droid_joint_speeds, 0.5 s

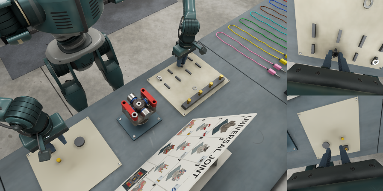R joints 103 62 -108 110 93 -81 47, 429 -291 117, 1 0 -100, 0 -100 0, 27. L joints 64 76 -82 116 -103 78 40, 367 347 20, -1 0 -100, -2 -100 0, 20. Torso joints 429. Base. Camera 761 -211 716, -43 35 -83, 62 78 1

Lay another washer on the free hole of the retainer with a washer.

[-0.01, 0.00, 0.00, -0.01, 0.00, 0.01, 0.00, 0.75, 0.21, -0.07, 0.16, 0.13, 0.19, 0.33, 0.14, 0.87, 0.002, 0.000, 0.000, 0.000]
